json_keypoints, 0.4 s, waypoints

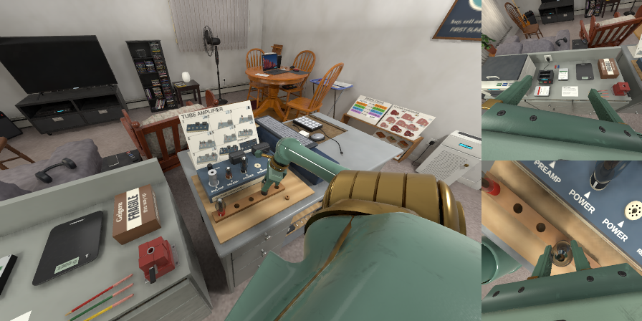R 344 -485 81, 26 15 -95, 52 -86 0, 35. L 373 426 559, 82 -18 -55, -40 -86 -32, 110. Base. Head -50 40. Camera 127 -65 606, 49 -59 -64, -77 -64 0
{"right": {"points": [313.3, -503.5, 196.0, 329.7, -461.6, 81.4, 358.1, -508.6, 81.4]}, "left": {"points": [274.8, 447.1, 625.1, 346.5, 370.0, 538.3, 399.0, 481.3, 580.2]}, "base": [0.0, 0.0, 0.000], "head": [-0.873, 0.698]}

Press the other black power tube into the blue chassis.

{"right": {"points": [313.9, -503.4, 206.9, 339.8, -477.4, 92.2, 350.1, -494.5, 92.4]}, "left": {"points": [274.4, 446.9, 624.3, 346.4, 369.8, 537.7, 398.8, 481.1, 579.7]}, "base": [-0.1, 0.2, 0.000]}
